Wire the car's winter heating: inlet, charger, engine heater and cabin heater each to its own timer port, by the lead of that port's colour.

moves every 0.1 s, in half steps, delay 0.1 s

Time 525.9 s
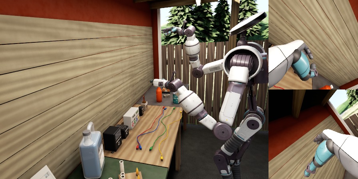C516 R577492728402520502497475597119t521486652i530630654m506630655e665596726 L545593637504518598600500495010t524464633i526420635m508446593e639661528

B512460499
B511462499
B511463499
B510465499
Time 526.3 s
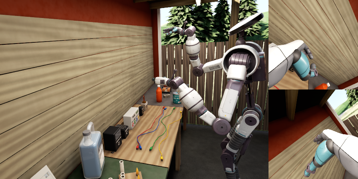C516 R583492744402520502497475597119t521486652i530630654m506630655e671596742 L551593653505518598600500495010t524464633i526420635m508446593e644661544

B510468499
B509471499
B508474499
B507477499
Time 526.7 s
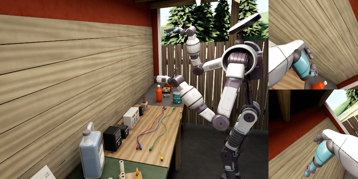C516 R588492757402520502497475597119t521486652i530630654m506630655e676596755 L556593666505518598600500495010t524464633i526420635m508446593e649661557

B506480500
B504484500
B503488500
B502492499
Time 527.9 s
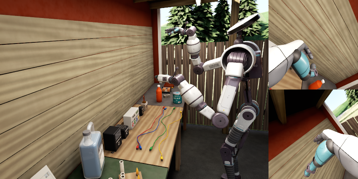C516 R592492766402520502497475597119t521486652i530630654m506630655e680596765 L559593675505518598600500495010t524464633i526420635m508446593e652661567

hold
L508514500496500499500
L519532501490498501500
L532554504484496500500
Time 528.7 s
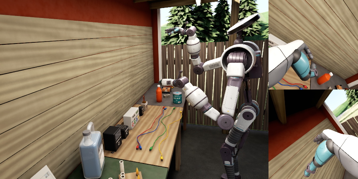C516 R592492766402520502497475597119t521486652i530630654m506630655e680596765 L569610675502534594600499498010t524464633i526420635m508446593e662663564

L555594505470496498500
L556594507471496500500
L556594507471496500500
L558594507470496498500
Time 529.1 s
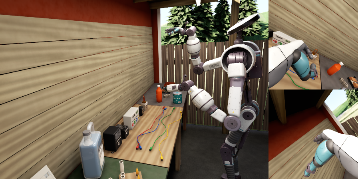C516 R592492766402520502497475597119t521486652i530630654m506630655e680596765 L580630676499551586600498502010t524464633i526420635m508446593e674665561

L555594505470494498500
L555594505470494498500
L556596507471496500500
L556594507471496500500
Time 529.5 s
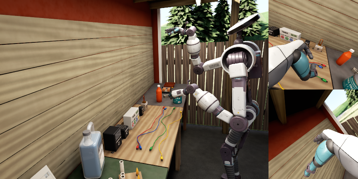C516 R592492766402520502497475597119t521486652i530630654m506630655e680596765 L591649676497567574600498506010t524464633i526420635m508446593e688667562

L556596507470496498500e557504511
L556596507470496498500e534498495
L554594508470496498500e514494484
L550586507475494499500e518496491
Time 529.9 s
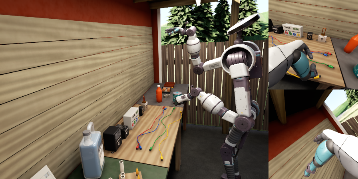C516 R592492766402520502497475597119t521486652i530630654m506630655e680596765 L602669677495581559600499509010t524464633i526420635m508446593e699667563

L543576507479496498500
L535558505483498499500
L522538504487498499500e500500500
L511518501e487498491
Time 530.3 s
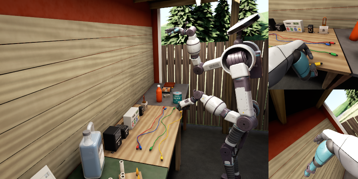C516 R592492766402520502497475597119t521486652i530630654m506630655e680596765 L610683678494588547599500512010t524463633i526420635m508446593e704667563

hold
hold
hold
hold
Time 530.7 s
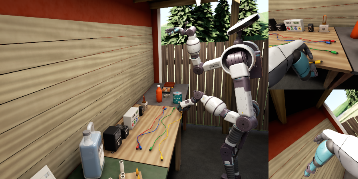C516 R591492766402520502497475597119t521486652i530630654m506630655e680596765 L611685678494589545599500513010t524463633i526420635m508446593e702667562

L490510501500502500500
L480522501500504500500
L479530500499506498500
L485530500
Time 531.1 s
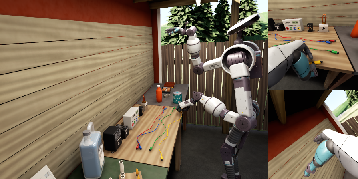C516 R592492766402520502497475597119t521486652i530630654m506630655e680596765 L609688678495589545599500511010t524464633i526420635m508446593e700667562

L492526500500502500500
L498520501
L500512500
hold
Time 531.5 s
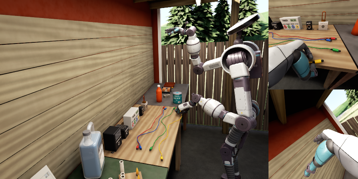C516 R592492766402520502497475597119t521486652i530630654m506630655e680596765 L607693678496589545600500509010t524464633i526420635m508446593e699667561

L500500500
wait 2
L500502500
L500506500
hold
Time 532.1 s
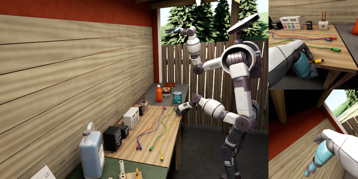C516 R592492766402520502497475597119t521486652i530630654m506630655e680596765 L607693678496589545600500509010t524464633i526420635m508446593e700667560

hold
hold
L500502500500498500500t500497500i500503501
Lt500496500i500504501
L501504502t500496500i500504501
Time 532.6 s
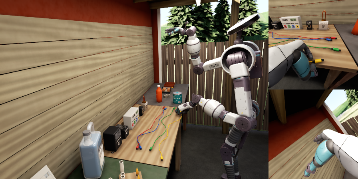C516 R592492766402520502497475597119t521486652i530630654m506630655e680596765 L607693678496589545600500510009t524463633i526421635m508446593e700667561

Lt500497500i500505500
Lt500497500i500505500
L500504500t500497500i500505500
Lt500497500i500504501
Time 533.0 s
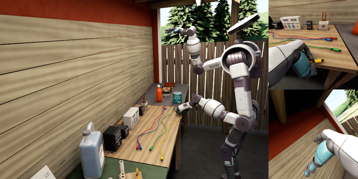C516 R592492766402520502497475597119t521486652i530630654m506630655e680596765 L607693678495589545599500510002t524459633i527427635m508446593e700667561

Lt500496500i500504501
Lt500496500i500504501
Lt500500499i500501500
Lt501497498i501503498m500500499
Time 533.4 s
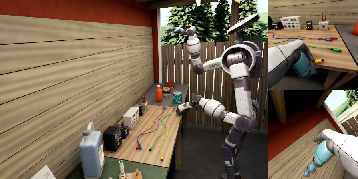C516 R592492766402520502497475597119t521486652i530630654m506630655e680596765 L607693678495589545599500510000t524456634i527431636m508446593e700667561

Lt501495498i501504498m500500496
hold
L500494500500498500500t500496499m500500496
L498476501500496500500m500500496e495502505
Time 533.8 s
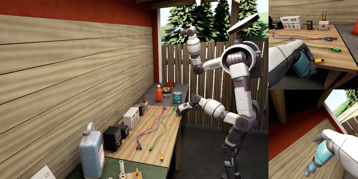C516 R592492766402520502497475597119t521486652i530630654m506630655e680596765 L607693678495589545599500510000t524455633i528432635m508446590e700667561

L485458504500494500500t500496498i500504498m500500496
L460448507501488502500i500503499m500500496
L434450510502482501500t500497499e460516551
L414458511505480503500e429512545
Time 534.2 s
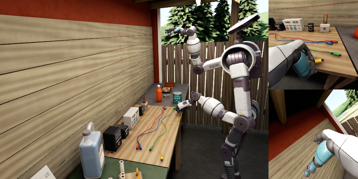C516 R592492766402520502497475597119t521486652i530630654m506630655e680596765 L604687679493589545599501515000t524455633i527432635m508446585e698668565

L399464511505478503500e412508541
L393470509503474503500e421508553
L392470501503472503500e442508566
L395476490505468505500t501496498e444502551
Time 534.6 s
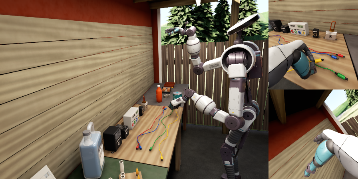C516 R591492766402520502497475597119t521486652i530630654m506630655e680596765 L585679681484587546595501530000t524455634i527432636m508446584e683670574

L401486473505466505500i501504498m500499499e439496525
L404490460506462507500t501495498m500499497e447494519
L409496449506462507500i501505497e470498525
L417502440505460505500t500494497m500500497e488500530
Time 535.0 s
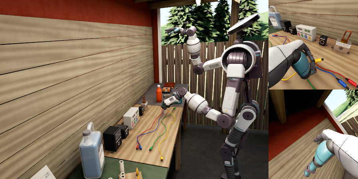C516 R592492766402520502497475597119t521486652i530630654m506630655e680596765 L564675677472585545586502551000t524455634i528433636m508445582e672670582

L426508435505460505500i501506497e493502529
L431508432506460507500e483498513
L435514429505460505500m500499499e475496501
L434512425505460505500e466492497
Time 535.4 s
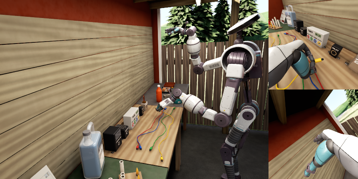C516 R592492766402520502497475597119t521486652i530630654m506630655e680596765 L547676664458582539569501572000t524454633i528433635m509445580e669670587

L431512432505462505500e468492511
L431520438504464505500e472494525
L431522453504470505500e468496536
L432522471503476503500e465494537
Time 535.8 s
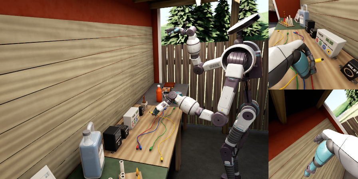C516 R591492766402520502497475597119t521486652i530630654m506630655e680596765 L533679650446579530548500588000t524454633i528433635m508444579e662668588

L438528486502482501500e464492535
L443526497501486502500e463490533
L454522500501490502500
L463520502501494502500
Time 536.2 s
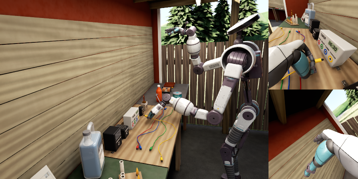C516 R592492766402520503497475597119t521486652i530630654m506630655e680596765 L520683646441577524536499593000t524454633i528433635m508444579e655667595

L476512503
L488506501500498500500t501496498i501504498
Lt500497499i500502499m500501501
Lm500501503
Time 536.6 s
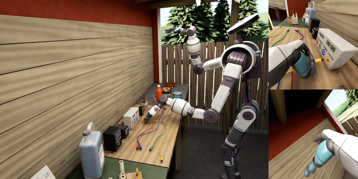C516 R592492766402520502497475597119t521486652i530630654m506630655e680596765 L514686646440577522533499594000t524454633i528433635m508444579e651665598

hold
L498498501m500501503
L493498506500506500500
L486496510499510502500
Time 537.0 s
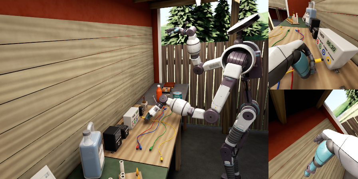C516 R592492766402520502497475597119t521486652i530630654m506630655e680596765 L514686646440577522533499595000t524454634i527432636m508445582e651665599

L482496511499512502500
L480494512499512502500
L484498509
L488502503
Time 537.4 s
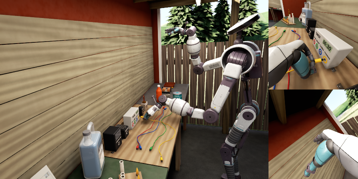C516 R592492766402520502497475597119t521486652i530630654m506630655e680596765 L511686648441576525539500592000t524454634i527432636m509446583e649665597

L492506500
L493506498
L495506497
L497506497
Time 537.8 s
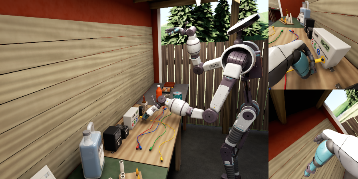C516 R592492766402520502497475597119t521486652i530630654m506630655e680596765 L509686648441576526540500591000t524454634i527432636m509446583e648664598

L497506497
L496506499
L496502499498498494500
L496500501495494491500
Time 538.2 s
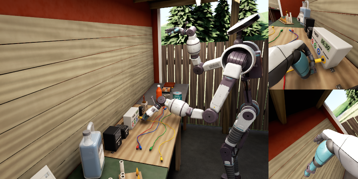C516 R592492766402520502497475597119t521486652i530630654m506630655e680596765 L508688648441576526540500591000t524454634i527432636m509446583e648664597

L496500501495492489500i501503498m500500501
L498502501494492487500
L498500501496494487500e478488517
L499498502496494487500i500503499
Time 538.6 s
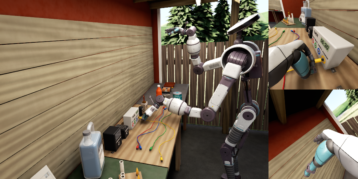C516 R592492766402520502497475597119t521486652i530630654m506630655e680596765 L508688648445581521536500593000t524454634i528432636m508446584e644663602

L497494505494492487500
L498488509494492487500
L499486513494492487500t501496498i501504498m500499499
L499486511497492488500t501495498i501505498m500499497
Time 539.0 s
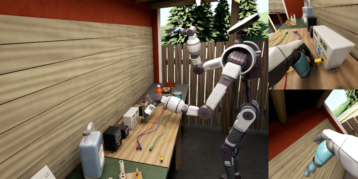C516 R592492766402520502497475597119t521486652i530630654m506630655e680596765 L508687648452586516532500595000t524454634i527432636m509446584e640660606

L498492509498496492500i501505497
L497496505499498496500t501494497i501506497m500500497
L499500502
hold
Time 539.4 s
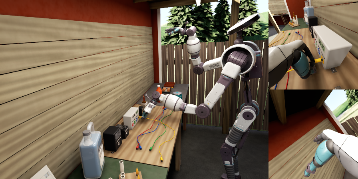C516 R592492766402520502497475597119t521486652i530630654m506630655e680596765 L508685649456589513528500596000t524454633i527432636m509445581e637658610

Lm500499499
hold
L496500501t502490495i502510494m500500501
L495500504t502485492i503515491
L489500505t503483491i504516490
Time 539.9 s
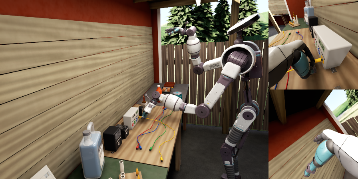C516 R592492766402520502497475597119t521486652i530630654m506630655e680596765 L508685649456589513528500596000t524453633i527432636m509444579e637658610

L483500507i503516490m500500499
L477498508
L474498509
L476500511
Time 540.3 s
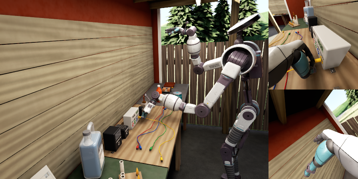C516 R592492766402520502497475597119t521486652i530630654m506630655e680596765 L507685650456589513528500596000t524452633i528433635m509444579e636657611

hold
L481498507
L487498506
L489498505
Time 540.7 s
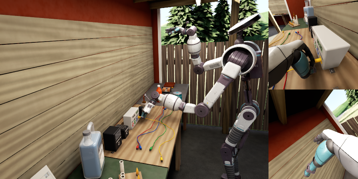C516 R593491765402520502497475597119t521486652i530630654m506630655e680596765 L506686650456589512528500596000t524452633i528433635m509444579e635657612

L489498505
hold
hold
L495498504t502487493i502513493m500499499
L499498502t501492496i501509496
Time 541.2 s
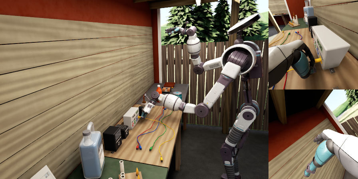C516 R592491766402520502497475597119t521486652i530630654m506630655e680596765 L506686650456589513528500596000t524452633i528433635m509444579e635657612

L502498501t501494497i501507497
L506500500t501495498i501506498
Lt501497498i501505498
Li501504498m500501501
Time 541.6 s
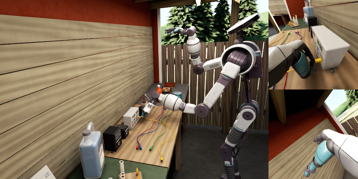C516 R591492766402520502497475597119t521486652i530630654m506630655e680596765 L507685650456589513528500596000t524453633i528433636m509444578e636658611

Lt501497498m500501503
Lt500498499m500501504
Li500503499m500501505
Lt500499499i500502499m500501504
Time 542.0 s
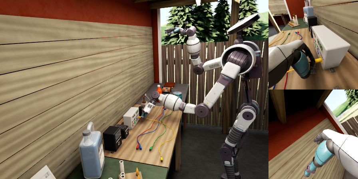C516 R591492766402520502497475597119t521486652i530630654m506630655e680596765 L507686650456589513528500596000t524454634i528433636m509445581e636658611

Lt500503499i499496499m500501506
Lt500508500i499490499m500500507
L502498499t500509500i498489499m500500503
Li499492500m500500503
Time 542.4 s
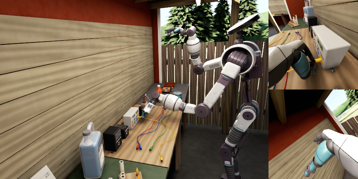C516 R591492766402520502497475597119t521486652i530630654m506630655e680596765 L507686650457589513528500596000t524457633i527428635m509446588e636658611

Lm500500503
hold
hold
hold
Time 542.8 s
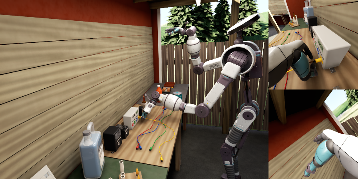C516 R591492766402520502497475597119t521486652i530630654m506630655e680596765 L507685650456589513528500596010t524463633i526420635m509446592e636658611

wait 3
L504494499
L512486497
L519472495e506506486
L525458493500502500500
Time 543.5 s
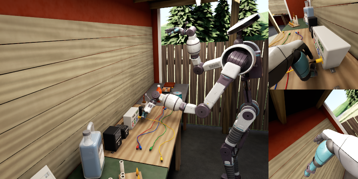C516 R591492766402520502497475597119t521486652i530630654m506630655e680596765 L508684650456589513528500596010t524463633i526420635m509446592e637658611

L534452501500510500500
L544464517499522498500
L550480532499532498500
L549492540500538500500e534518457
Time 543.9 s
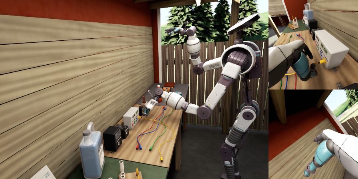C516 R591492766402520502497475597119t521486652i530630654m506630655e680596765 L515676650457589516535500594010t524463633i526420635m509446592e640660606

L546498545500540500500e530514452
L545504543500542500500
L546502545502542499500
L546504545502542499500
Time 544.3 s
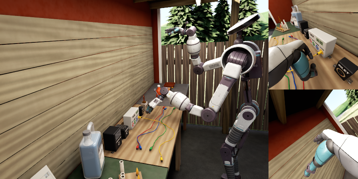C516 R592492766402520502497475597119t521486652i530630654m506630655e680596765 L525675659463589526559501581010t524463633i526420635m509446592e646663598

L546502545502542499500
L546502545500542500500e512502453
L543500544502540499500e506498453
L544502546502540499500
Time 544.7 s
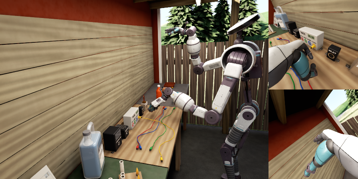C516 R592492766402520502497475597119t521486652i530630654m506630655e680596765 L534676669472589535579501561010t524463633i526420635m509446592e651665590

L543502544502542499500
L546504547502542499500
L544504546502542499500
L542500546502542499500e485488463
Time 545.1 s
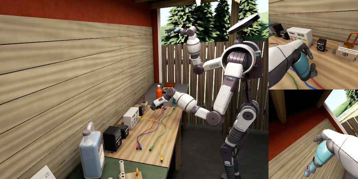C516 R592492766402520502497475597119t521486652i530630654m506630655e680596765 L544676678483589542593501537010t524463633i526420635m509446592e651664582

L544502546500542500500e479484462
L544502546501542498500
L544506548501542498500
L542508546502542499500
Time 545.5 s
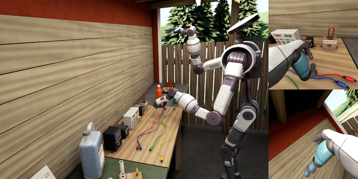C516 R592492766402520502497475597119t521486652i530630654m506630655e680596765 L554677688495589544600501509010t524463633i526420635m509446592e648662575

L544518548502542499500
L543522548502540499500
L540528545501538498500
L537530542501536498500
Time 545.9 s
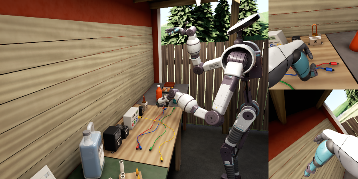C516 R592492766402520502497475597119t521486652i530630654m506630655e680596765 L564679697508589544598501480010t524463633i526420635m509446592e644659572

L530528533502530499500
L522522525502522499500
L510514514500512500500
L504504507
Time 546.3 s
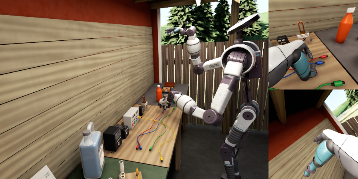C516 R591492766402520503497475597119t521486652i530630654m506630655e680596765 L571685704517589541592500460010t524463633i526420635m509446592e640657571

L501502502
hold
hold
L495512505t500497500i500502500
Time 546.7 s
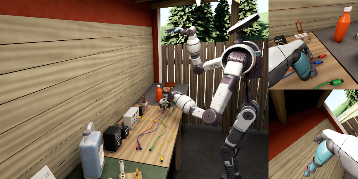C516 R592492766402520502497475597119t521486652i530630654m506630655e680596765 L571686705518589541591500459010t524463633i526420635m509446592e640657571

L491524511501500498500t500498500i500501500
L491532511t500496499i500503499m500500499
L493530506t500498500i500502500m500500501e499502504
L499526502t500500499i500502499m500499500e502502501
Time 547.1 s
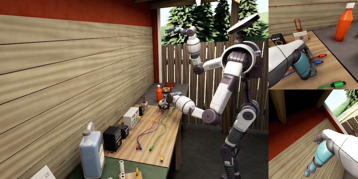C516 R592492766402520503497475597119t521486652i530630654m506630655e680596765 L570690707519589542591499459006t524460633i526422635m509446592e640657573

L500520500t500498499i500503499m500500497e504502499
L500510500t500502500i500499500m500500501e504502501
Lt500499500i500501500m500500501e502500499
Lt500500501i500500501m500500502
